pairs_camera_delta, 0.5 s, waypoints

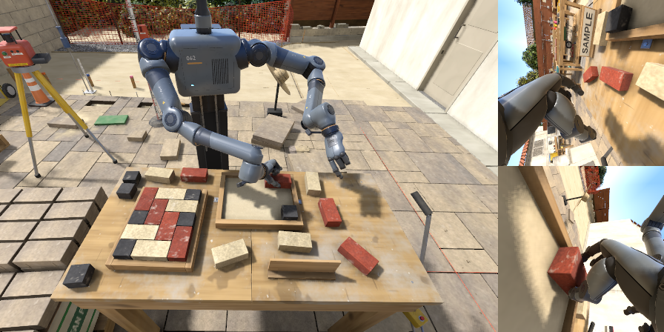R 127 54 985, 65 54 53, 10 -75 65, 34, tips 16 12 124, 27 80 125, 6 45 64, -13 42 57. L 366 4 873, 62 69 38, 27 -64 72, 50, tips 17 -1 123, 28 -91 125, 6 -44 75, -13 -40 67. Base. Camera 759, 4 -73 -68

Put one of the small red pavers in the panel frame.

R: position x=+0 y=-8 z=-8 rotation rx=-0.1 ry=+0.3 rz=+0.4 grip=+12 thumb thumb_x=+1 thumb_y=-10 thumb_z=+0 index index_x=+1 index_y=+10 index_z=+0 middle middle_x=+0 middle_y=-1 middle_z=+3 ring ring_x=+0 ring_y=-1 ring_z=+3 | L: position x=-50 y=-15 z=+36 rotation rx=-4.0 ry=+23.9 rz=+23.8 thumb thumb_x=+0 thumb_y=+0 thumb_z=+0 index index_x=+0 index_y=-1 index_z=+0 middle middle_x=+0 middle_y=+0 middle_z=+0 ring ring_x=+0 ring_y=+0 ring_z=-1 | base forward=+0 left=+0 turn_left=+0.0
